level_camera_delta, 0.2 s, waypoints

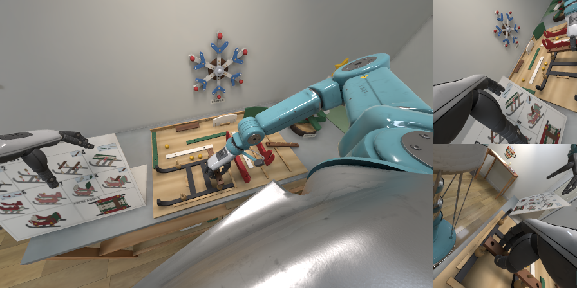R 7 517 257, 0 100 0, -96 0 -29, 19, tips 15 31 124, 23 65 125, 6 65 125. L -379 328 194, 1 100 0, -18 0 -98, 96, tips 15 12 123, 21 -106 124, 4 -106 125. Base. Head -35 52. Camera 624, 0 79 62, 100 0 0

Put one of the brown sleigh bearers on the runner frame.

R499503498501499501485t501512497i499494498m500494498 B500500500
